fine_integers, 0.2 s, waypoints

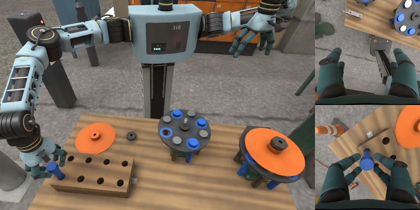R 524 -488 897, 0 0 -100, -69 72 0, 28, tips 18 -22 131, 19 22 131, -19 22 131, -19 -22 131. L 329 271 1162, 0 0 -100, 0 -100 0, 112, tips 19 66 131, 19 -66 131, -19 -66 131, -19 66 131. Base. Camera 845 -198 1441, -70 15 -69, 19 98 2
52388,-48841,89747,-11740,29096,4,2791,1844,-2230,13103,1857,2181,13092,-1857,2243,13101,-1857,-2196,13099,32895,27120,116234,31413,1,-14,11170,1857,6610,13104,1857,-6606,13105,-1857,-6606,13105,-1857,6613,13102,0,0,0

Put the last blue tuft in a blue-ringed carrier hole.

52403,-48812,89759,-11739,29096,8,2508,1844,-2030,13103,1857,1981,13092,-1857,1943,13101,-1857,-1896,13100,32899,27115,116235,31411,2,-18,11170,1857,6611,13104,1857,-6606,13105,-1857,-6606,13105,-1857,6614,13101,15,-7,-1
